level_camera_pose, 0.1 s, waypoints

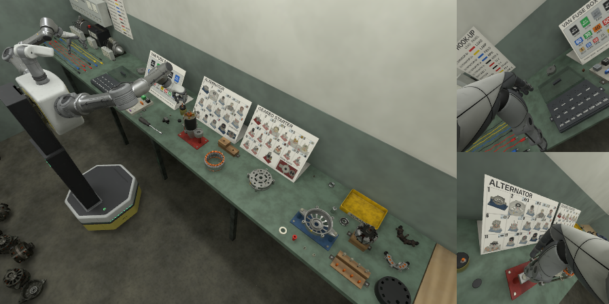R -283 1019 1303, 0 100 1, 100 0 0, 11, tips 15 31 135, 17 70 135, 7 47 81, -11 43 71. L -1092 947 1801, 0 100 1, -67 0 -74, 104, tips 9 10 133, 25 -112 135, 6 -113 135, -11 -113 131. Base. Camera 1254, 1 76 66, 100 -2 0
R429755576500600501600500500011t500500500i500500500m500500500r500500500 L227737700500600501433500426104t500500500i500500500m500500500r500500500 B500500500

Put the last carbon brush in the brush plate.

R429755576500600500600500499011m500499498r500500499 L227737701500600500433500426104 B502537500
